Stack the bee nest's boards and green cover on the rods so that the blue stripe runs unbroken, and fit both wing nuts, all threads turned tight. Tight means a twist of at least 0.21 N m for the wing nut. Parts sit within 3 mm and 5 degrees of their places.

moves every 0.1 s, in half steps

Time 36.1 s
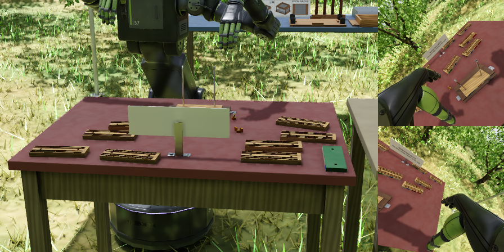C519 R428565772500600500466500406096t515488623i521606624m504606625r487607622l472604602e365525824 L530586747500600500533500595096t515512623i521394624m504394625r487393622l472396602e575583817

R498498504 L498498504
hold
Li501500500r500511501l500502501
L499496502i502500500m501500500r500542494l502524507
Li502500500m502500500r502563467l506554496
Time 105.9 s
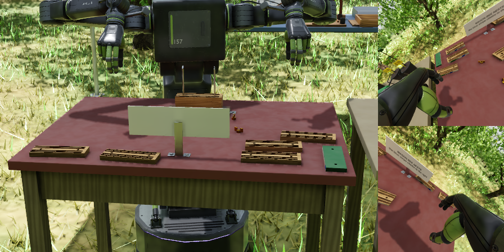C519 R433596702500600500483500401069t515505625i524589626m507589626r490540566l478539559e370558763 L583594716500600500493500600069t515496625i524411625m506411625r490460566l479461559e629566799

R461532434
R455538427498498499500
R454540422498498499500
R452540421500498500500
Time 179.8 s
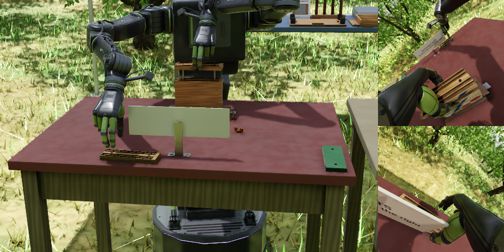C519 R437633632500600500475500403069t515505624i524588626m506589626r490541566l478539559e419573728 L503603739497600500520500598050t515486624i524421625m506421625r490457556l478458551e578544728

L504510502
hold
hold
L502496501502500501500
L502488501503498504500
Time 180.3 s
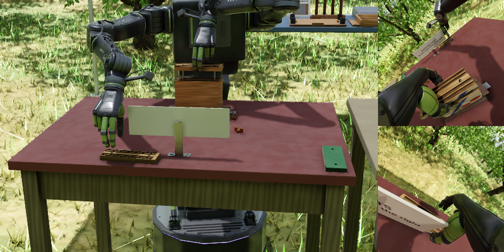C519 R437633632500600500475500403069t515505624i524588626m506589626r490541566l478539559e419573728 L503603739497600501520500598050t515486624i524421625m506421625r490457556l478458551e579544728

L502488501
hold
L503504504
L503512504
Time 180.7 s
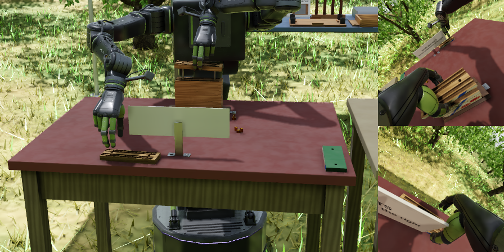C519 R437633632500600500475500403069t515505624i524588626m506589626r490541566l478539559e419573728 L503602739495600501519500598050t515486624i524421625m506421625r490457556l478458551e579544728

L501510503
hold
hold
L504496502
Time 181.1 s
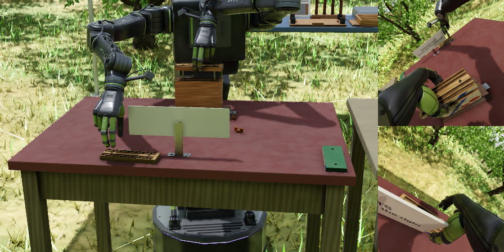C519 R437633632500600500475500403069t515505624i524588626m506589626r490541566l478539559e419573728 L503603739495600501519500598050t515486624i524421625m506421625r490457556l478458551e579545728

L504488502
L504488502
L504494502
L504504502
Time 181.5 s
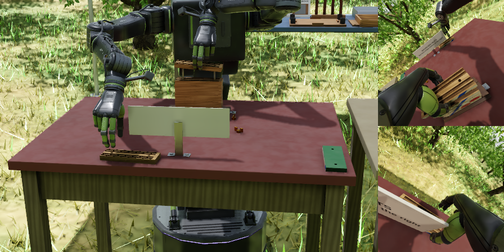C519 R437633632500600500475500403069t515505624i524588626m506589626r490541566l478539559e419573728 L503602739495600501519500598050t515486624i524421625m506421625r490457556l478458551e579544728

L504512502
L504510502
hold
hold
L504496502
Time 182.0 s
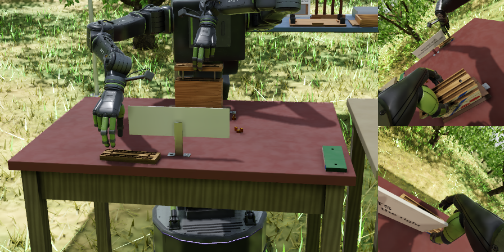C519 R437633632500600500475500403069t515505624i524588626m506589626r490541566l478539559e419573728 L503603739495600501519500598050t515486624i524421625m506421624r490457556l478458551e579545728

L504488502
L502488501
L502494501
L504506502
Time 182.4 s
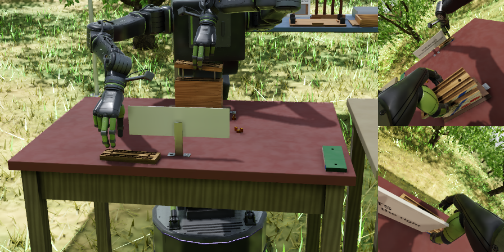C519 R437633632500600500475500403069t515505624i524588626m506589626r490541566l478539559e419573728 L503602739495600501519499598050t515486624i524421625m506421625r490457556l478458551e579545728

L504512502
L504508502
L504504502
hold
hold
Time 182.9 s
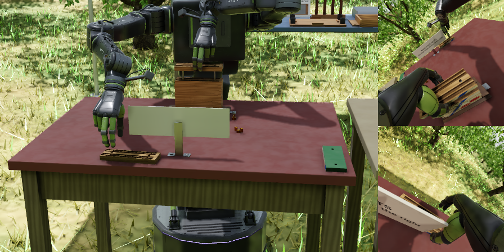C519 R437633632500600500475500403069t515505624i524588626m506589626r490541566l478539559e419573728 L503603739495600501519500598050t515486624i524421625m506421624r490457556l478458551e579545728

L503496504t499474495m501511498e501492503
L503488504
L503488504
L504494502
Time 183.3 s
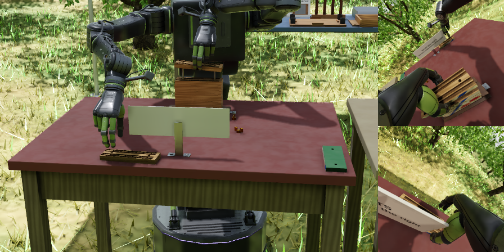C519 R437633632500600500475500403069t515505624i524588626m506589626r490541566l478539559e419573728 L503602739495600502519499598050t514486624i524421625m507421625r490457556l478458551e579544728

L504506502
L504512502
L504508502t500476496i499512499
L504504502
hold
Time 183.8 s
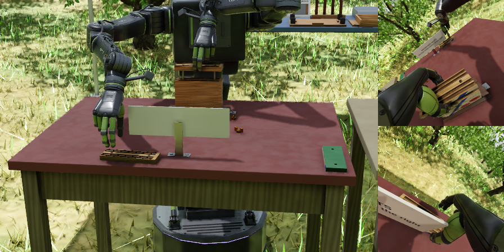C519 R437633632500600500475500403069t515505624i524588626m506589626r490541566l478539559e419573728 L503603739495600501519500598051t514486624i524421625m507421625r490457556l478458551e579545728

hold
L501496503500500500500
L500488504500498500500
hold
L501496503
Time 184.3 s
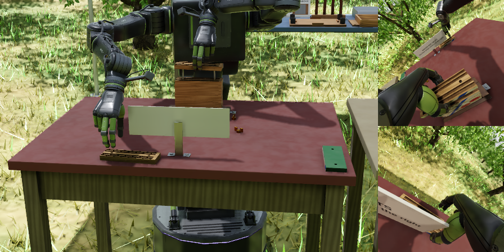C519 R438633632500600500475500403069t515505624i524588626m506589626r490541566l478539559e419573728 L503602739495600501518500598051t514486624i524421626m507421625r490457556l478458551e579544728

L501506503t502476496
L503510504
L503508504
hold
